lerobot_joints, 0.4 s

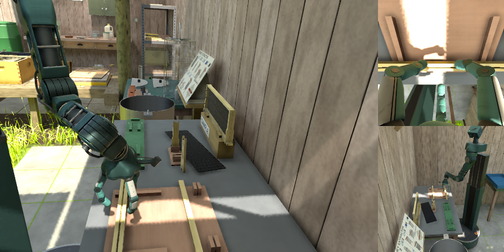R joints 92 20 73 38 -109 69, 131 -381 74, 1 -1 -100, -90 -44 -1, 66, tips 0 -41 153, 35 20 152, -36 21 152. Torso joints 832. Base. Camera -162 -922 554, 65 66 -38, 73 -68 5
{"j1.pos": 92.0, "j2.pos": 19.5, "j3.pos": 72.9, "j4.pos": 37.6, "j5.pos": -109.1, "j6.pos": 69.2, "grip.pos": 45, "thumb_x.pos": 0.0, "thumb_y.pos": -41.3, "thumb_z.pos": 152.6, "index_x.pos": 35.3, "index_y.pos": 20.4, "index_z.pos": 152.2, "middle_x.pos": -36.1, "middle_y.pos": 20.8, "middle_z.pos": 152.5, "t1.pos": 831.5, "forward.pos": 0.0, "left.pos": 0.0, "turn_left.pos": 0.0}

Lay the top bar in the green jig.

{"j1.pos": 92.2, "j2.pos": 20.6, "j3.pos": 71.3, "j4.pos": 36.9, "j5.pos": -109.1, "j6.pos": 68.8, "grip.pos": 45, "thumb_x.pos": 0.0, "thumb_y.pos": -41.8, "thumb_z.pos": 152.5, "index_x.pos": 35.4, "index_y.pos": 20.3, "index_z.pos": 152.1, "middle_x.pos": -36.0, "middle_y.pos": 21.0, "middle_z.pos": 152.4, "t1.pos": 831.5, "forward.pos": 0.3, "left.pos": 0.0, "turn_left.pos": 0.0}
